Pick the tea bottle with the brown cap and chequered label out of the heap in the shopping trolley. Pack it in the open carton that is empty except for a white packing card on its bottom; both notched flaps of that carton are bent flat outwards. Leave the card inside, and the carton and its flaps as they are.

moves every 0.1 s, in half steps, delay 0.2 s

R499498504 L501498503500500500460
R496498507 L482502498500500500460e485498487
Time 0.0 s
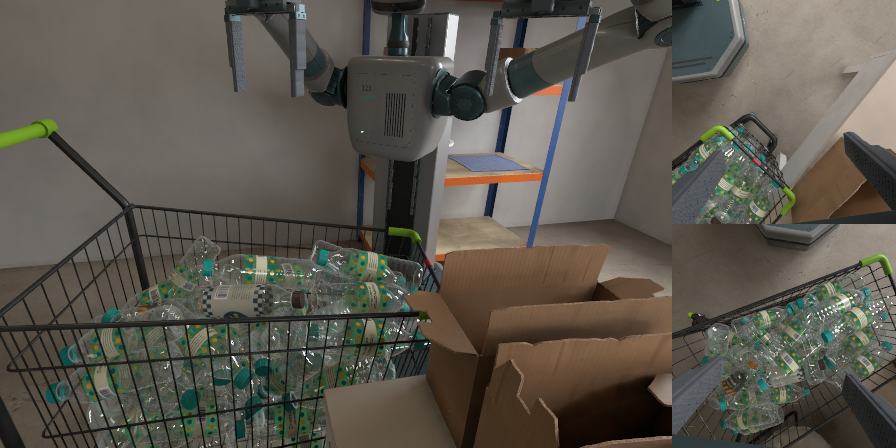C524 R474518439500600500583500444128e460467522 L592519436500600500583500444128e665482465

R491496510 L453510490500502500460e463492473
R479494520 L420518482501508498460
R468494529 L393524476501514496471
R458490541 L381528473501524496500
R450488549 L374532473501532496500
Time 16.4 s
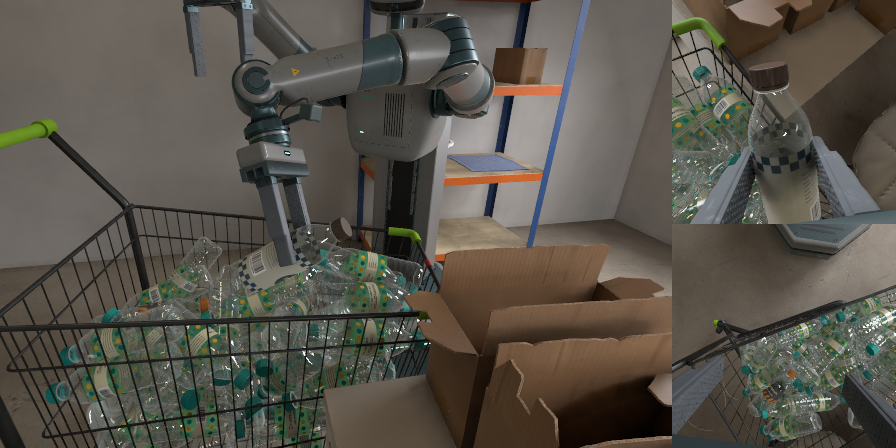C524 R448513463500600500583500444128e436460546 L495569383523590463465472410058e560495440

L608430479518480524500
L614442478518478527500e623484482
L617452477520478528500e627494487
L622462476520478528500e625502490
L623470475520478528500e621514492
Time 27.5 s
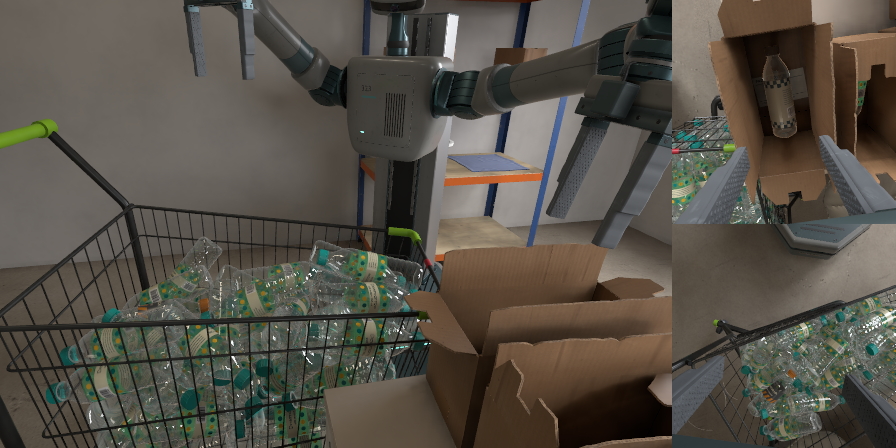C524 R449513463500600500583500444128e436461546 L580550362478598498512501401076e634500438

hold
hold
hold
hold
hold
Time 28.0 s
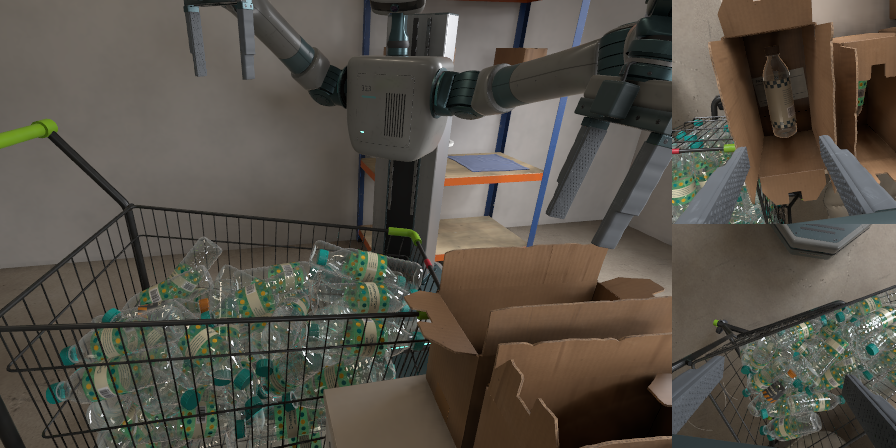C524 R449513463500600500583500444128e436461546 L580550362478598498512501401076e634501438

done
